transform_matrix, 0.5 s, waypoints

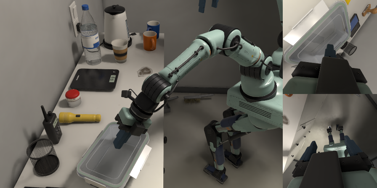R 292 58 278, 0 0 -100, 0 -100 0, 94. L 8 844 117, 20 53 -83, 29 77 56, 0. Camera -426 1108 726, 59 -50 -63, -65 -76 -2
right matrix: 1.000 0.000 0.001 0.292 0.000 -1.000 0.000 0.058 0.001 0.000 -1.000 0.278; gripper: 0.094
left matrix: -0.937 0.288 0.199 0.008 0.350 0.773 0.529 0.844 -0.002 0.565 -0.825 0.117; gripper: 0.000

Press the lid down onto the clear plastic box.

right matrix: 1.000 0.000 0.000 0.292 0.000 -1.000 0.000 0.058 0.000 0.000 -1.000 0.277
left matrix: -0.937 0.287 0.199 0.011 0.349 0.771 0.533 0.851 0.000 0.569 -0.822 0.086
